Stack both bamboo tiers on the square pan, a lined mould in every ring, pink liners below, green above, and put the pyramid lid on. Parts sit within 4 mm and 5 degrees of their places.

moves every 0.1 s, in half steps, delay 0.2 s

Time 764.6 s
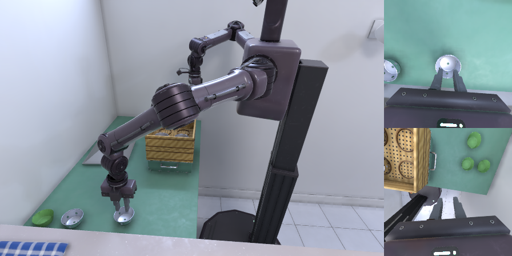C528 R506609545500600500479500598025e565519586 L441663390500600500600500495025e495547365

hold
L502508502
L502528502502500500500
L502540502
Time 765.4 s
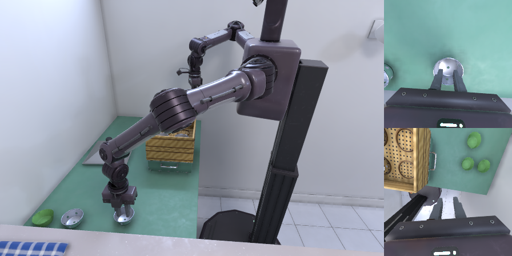C528 R506610545500600500479500598025e564519586 L441673390500600500600500495025e493552368

hold
hold
hold
hold
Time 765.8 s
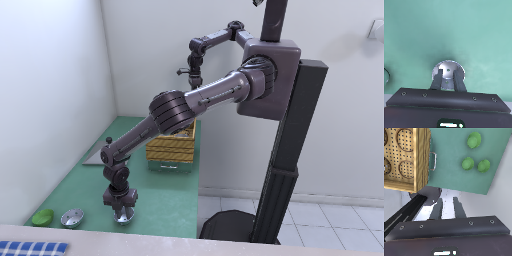C528 R506609545500600500479500598025e565519586 L441675390500600500600500495025e492553369

hold
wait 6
L505498503
hold
hold
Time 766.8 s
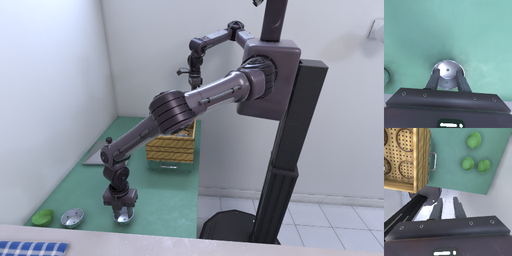C528 R506610545500600500479500598025e565519586 L441675390500600500600500495039e492553369

hold
L506488511
L509474527
L513454546
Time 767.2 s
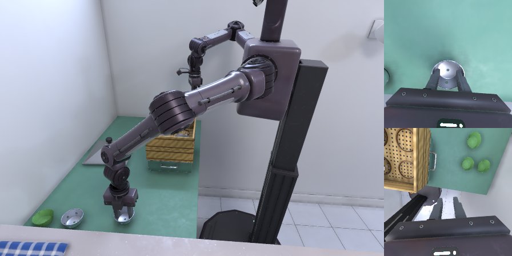C528 R506610545500600500479500598025e565519586 L442674391500600500600500495039e492553369

L518440562e498470500
L520432572e495468505
L520430576e492472510
L520430576e492476512
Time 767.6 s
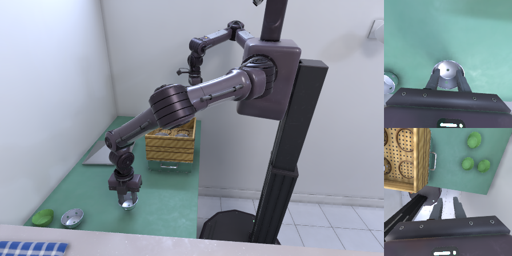C528 R506609545500600500479500598025e564518586 L445662403500600500600500495039e492547368

L520430574e491478516
L520430574e484478521
L520430576500500500500e482474526
L520428576e481472530
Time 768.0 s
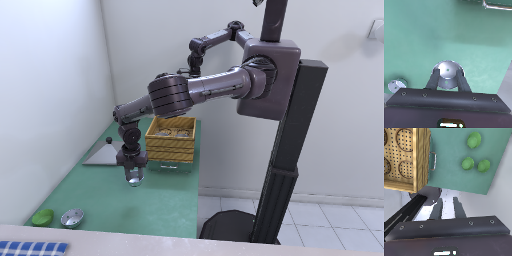C528 R506609545500600500479500598025e564519586 L449647420500600500600500495039e491541370

L522430573e480476536
L522430573e479474543
L520432576e480462546
L520432576e482450554
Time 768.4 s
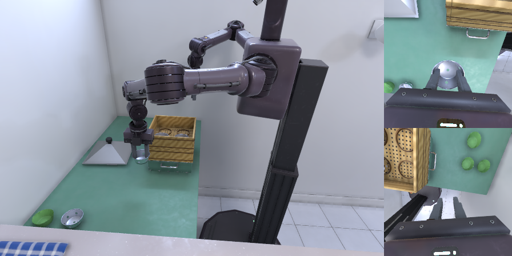C528 R507610545500600500479500598025e564518586 L452633435499600500600500495039e488537375

L521436578e483446562
L524450583e483460570
L526468593e482476579
L524488597e486478588
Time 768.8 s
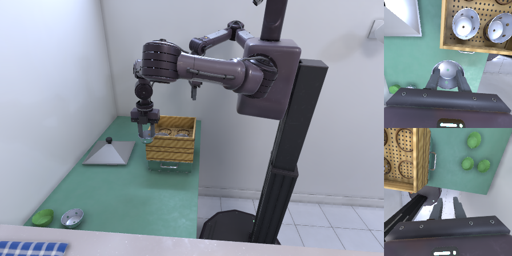C528 R506609545500600500479500598025e564519586 L456619452500600500600500495039e484527386

L525500599e489484596
L527508599e491502595
L526514597e495514593
L525528591e499524592
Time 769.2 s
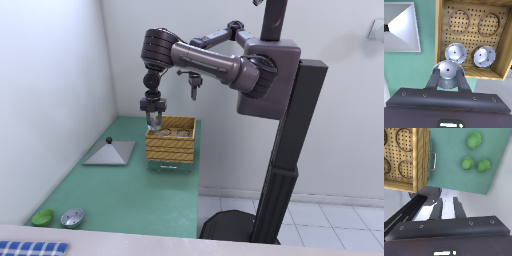C528 R506610545500600500479500598025e564519586 L461617474500600499600500495039e481522405

L524540587e505530591
L521552578
L518558564
L513548546
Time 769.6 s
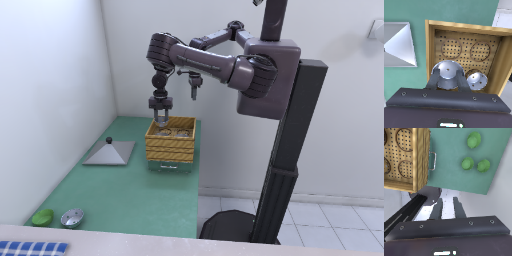C528 R507610546500600500479500598025e564519586 L466625494500600499600500495039e481526425

L509530527
L506514509
hold
hold
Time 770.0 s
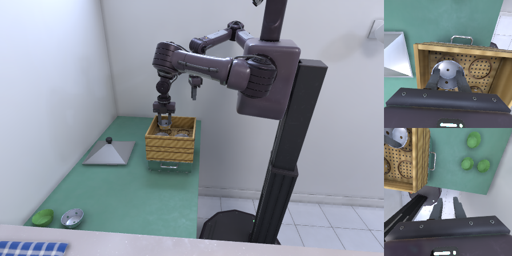C528 R507610546500600500479500598025e564519586 L469634504500600499600500495039e483533437

hold
hold
hold
L499498496
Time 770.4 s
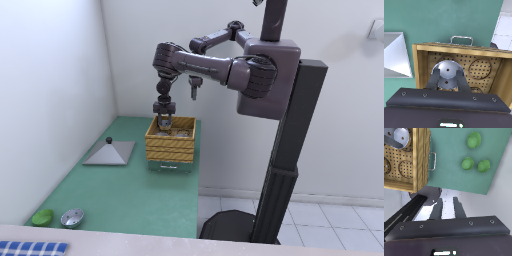C528 R507610546500600500479500598025e564519586 L469634504500600500600500495039e483534437

hold
hold
hold
L501510496
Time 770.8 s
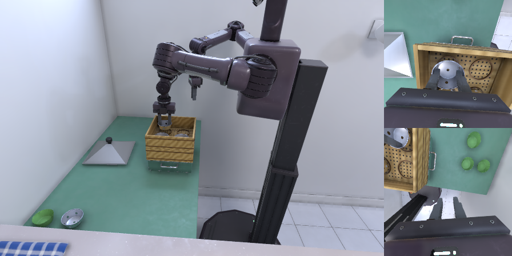C528 R507610546500600500479500598025e564519586 L468634504500600500600500495039e483534437

L501520496
L501522496
L501518496
L503512495
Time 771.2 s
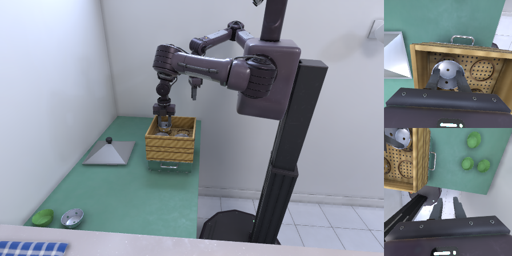C528 R507610546500600500479500598025e564519586 L468637504500600500600500495039e483535438

L504506497500500502490
L502502498500500502490
L502502498500500500490
L501502496500500500493
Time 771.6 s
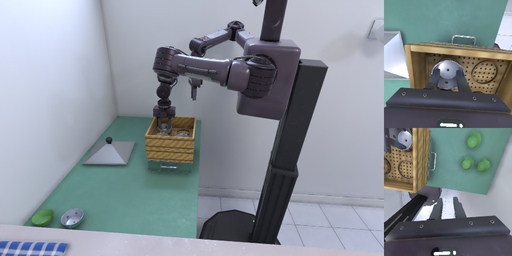C528 R507610546500600500479500598025e564519586 L468640504499600500600501495032e483537438

hold
hold
hold
hold
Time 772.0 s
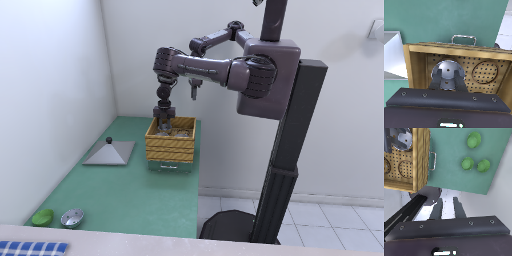C528 R507610546500600500479500598025e564519586 L468640503499600499600501495029e483538438

hold
hold
R494512503 L502480498
R486528511 L501460496
R474552523 L504438479
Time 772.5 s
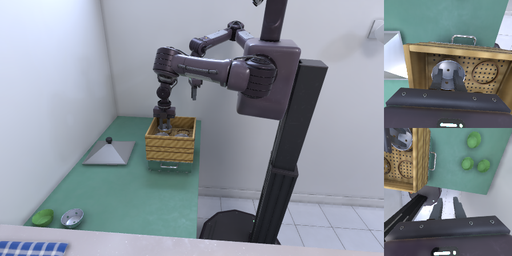C528 R506610546500600500479500598025e564519586 L468640503499600499600501495025e483537438

R465572531 L508426456e491452453
R460582534 L510440425e489454429
R456584535 L514464402
R456584537502500502500e457552490 L516478391
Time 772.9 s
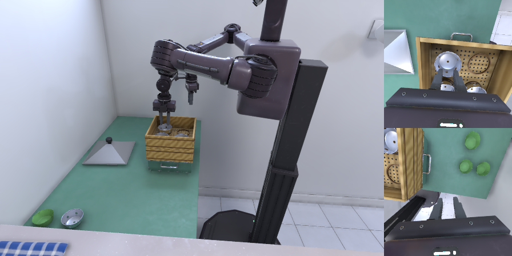C528 R501621551500600499479501598025e560523586 L469628499499600500600501495025e482530431

R458584538 L516482391
R458586538 L518488391500500498500
R456584539 L518492391
R456582539 L516506391e520498401
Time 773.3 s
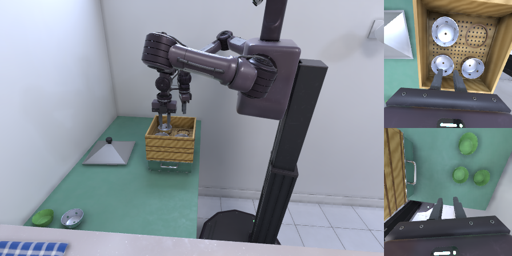C528 R490642560501600500479500598025e548536582 L472621474499600500600501495025e481524403

R460576534e455560468 L515522393
R470558526e469556473 L516536399
R483536515e478538480 L514546402
R491514508 L515552404
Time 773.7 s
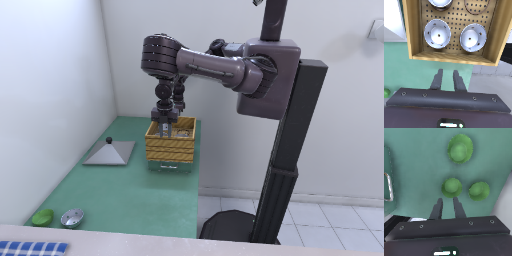C528 R481658568500600500479500598025e541545578 L475623454499600500600501495025e485524386

L517554405e539544426
L517552407e548550422
L515552406e557554426
L515552406e564550429
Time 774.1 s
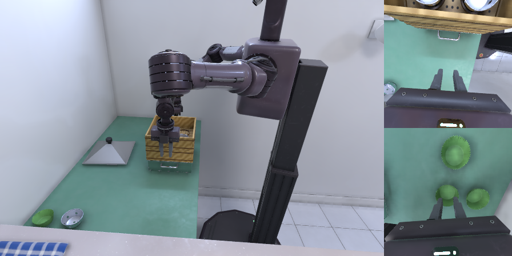C528 R479664570500600500479500598025e539549575 L479636430500600500600500495025e496535363

L515550406e567536437
L513550406
L512548414500500500500
L510536435
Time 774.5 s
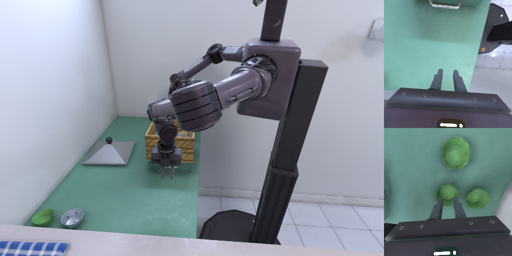C528 R479663570500600500479500598025e539549575 L482648409500600500600500495025e512543349

L509522460
L505510481
hold
hold
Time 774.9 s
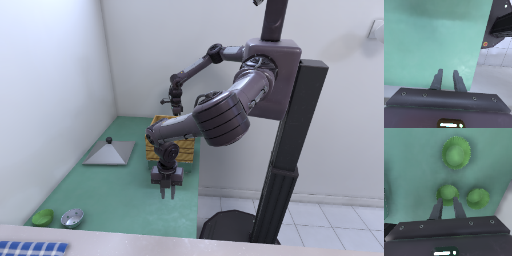C528 R479663570500600500479500598025e539549575 L484655397500600500600500495025e519544345

hold
hold
hold
L503498504
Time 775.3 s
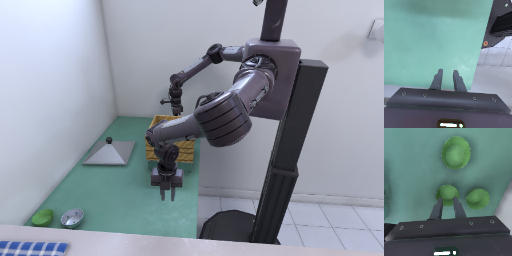C528 R479663570500600500479500598025e539549575 L484655396500600500600500495025e519544345

hold
hold
hold
R504520499
R504538499
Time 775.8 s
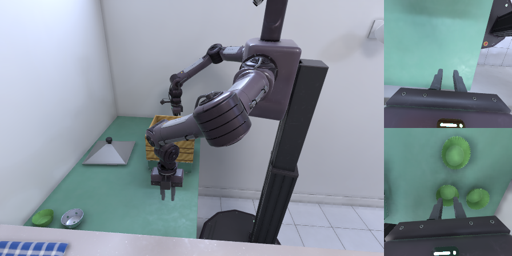C528 R479663570500600500479500598025e539549575 L484655396500600500600500495025e519544345

R504544499
R502540500500500500500 L502498502
R502530500
R502518502500500500511
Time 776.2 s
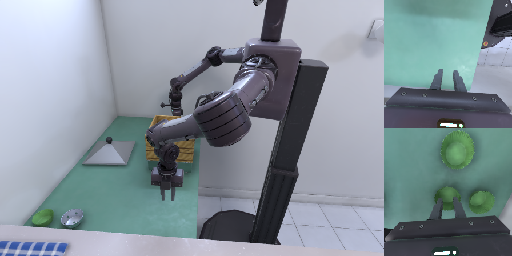C528 R479670570500600500479500598025e538554573 L484655396500600500600500495025e519544345

R502508502
hold
hold
hold
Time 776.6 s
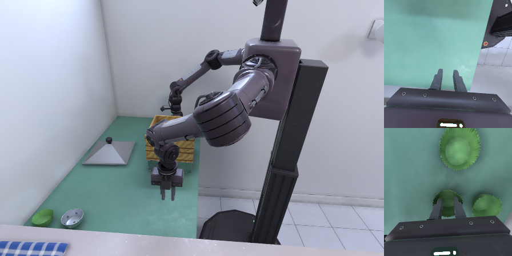C528 R479675570500600500479500598025e537557571 L484655396500600500600500495025e519544345

hold
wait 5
R504498501
hold
R504500499
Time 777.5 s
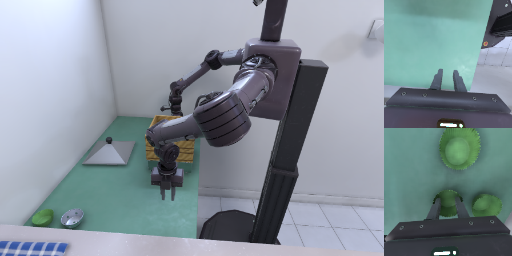C528 R479675570500600500479500598034e537557571 L484655396500600500600500495025e519544345

hold
hold
R500484490
R498466478
R495442462e493466503
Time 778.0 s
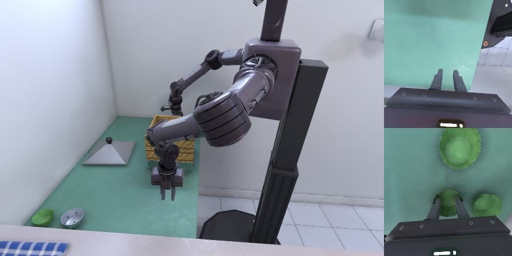C528 R479675569500600500479500598034e537557572 L484655396500600500600500495025e519544345

R494424448e494450503
R493414442
R493412440
R493412438
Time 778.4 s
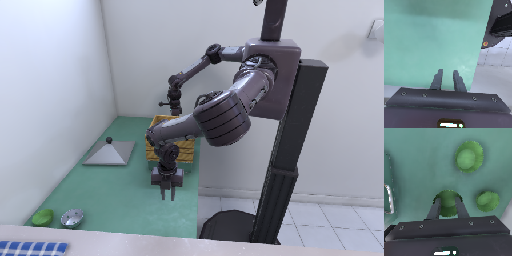C528 R477661560500600500479500598034e537549573 L484655396500600500600500495025e519544345

R493412438
R493412438
R493412438e482456479
R493412438
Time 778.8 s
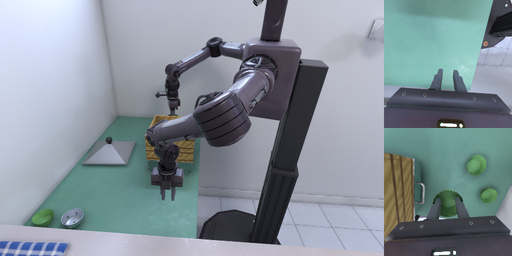C528 R475642546500600500479500598034e536540573 L484655396500600500600500495025e519544345

R492412436e480448469
R491422428e474448458
R489438419e468454447
R487466409e462468438
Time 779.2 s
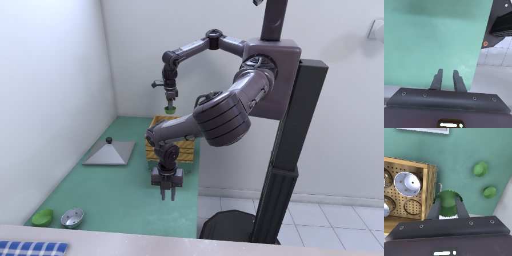C528 R472621530500600500479500598034e532527567 L484655396500600500600500495025e519544345

R486496403e457492433
R488534415e458520439
R491560432
R497558460
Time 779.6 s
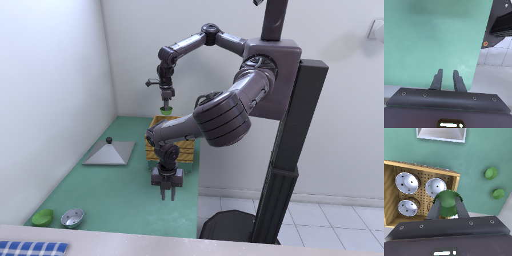C528 R469618511500600501479500598034e526523556 L484655396500600500600500495025e519544345

R501540482
R501520496
hold
R504498501
